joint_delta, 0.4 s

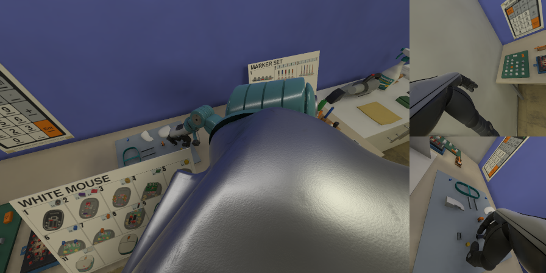R joints -18 19 30 111 42 -65 -26, 326 -434 857, 0 0 -100, 100 8 0, 11, tips 17 28 106, 18 66 108, 7 44 74. L joints 21 79 19 113 80 -93 19, 399 459 1240, 0 0 -100, -100 0 0, 96, tips 15 12 123, 21 -106 124, 4 -106 125. Torso joints 404. Base. Head -69 51. Camera 66 -71 1455, 23 -59 -78, -93 -36 0

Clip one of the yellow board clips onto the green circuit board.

R496495496478503524482495t500503499i500497499m500500500 B500500500
